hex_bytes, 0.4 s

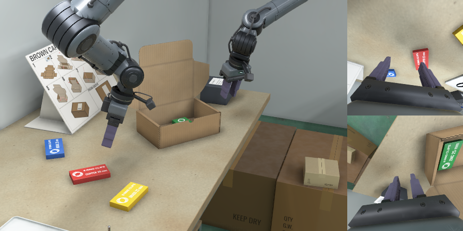R 203 607 1583, -17 95 26, -86 -1 -51, 30. L -184 623 1256, -31 95 0, -1 0 -100, 76. Base. Camera 1517, 0 40 92, 100 -1 0

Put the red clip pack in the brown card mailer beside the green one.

800800800800800800AF5715A008CE6E4802490322800800800
